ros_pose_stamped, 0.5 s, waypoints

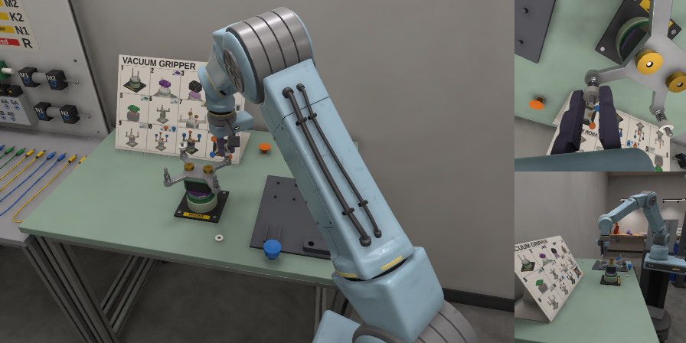R 545 -329 154, 1 0 -100, 48 88 0, 17. Base. Camera 149 261 651, 35 -70 -62, -89 -46 2
pose: {position: {x: 0.5453, y: -0.3292, z: 0.1540}, orientation: {x: 0.250, y: 0.968, z: 0.000, w: 0.003}}
gripper: {position: 0.0173}
base: {forward: 0.0000, left: 0.0000, turn_left: 0.000}

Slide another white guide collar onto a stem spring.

pose: {position: {x: 0.5456, y: -0.3285, z: 0.1538}, orientation: {x: 0.250, y: 0.968, z: 0.000, w: 0.003}}
gripper: {position: 0.0323}
